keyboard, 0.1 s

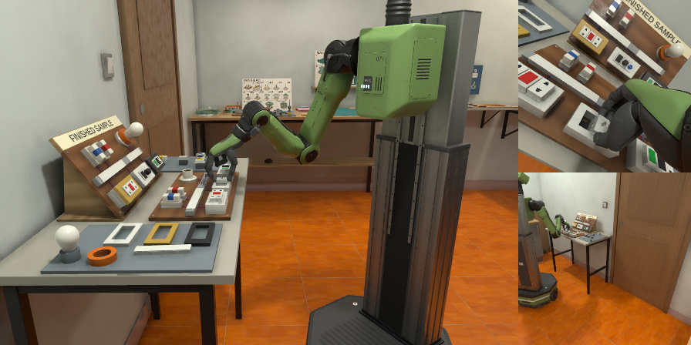R -118 344 1117, -2 100 1, -100 -2 1, 28, tips 16 27 124, 24 71 125, 7 70 125, -10 43 56. Base. Camera 1200, 0 28 96, 100 1 0

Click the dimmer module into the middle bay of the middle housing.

> a1 r3 z5 thumb 0 -1 0 index 0 2 0 middle 0 2 0
